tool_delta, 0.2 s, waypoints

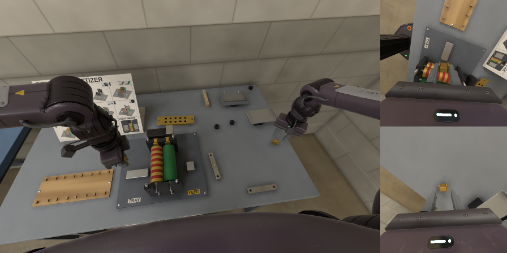R 427 627 395, -1 100 0, -84 -1 54, 37. L -225 490 214, 0 100 0, -37 0 93, 25. Base. Camera 1511, 0 81 59, 100 0 0

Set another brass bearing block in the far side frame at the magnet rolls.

R501500500 L444424500501500522495 B500500500
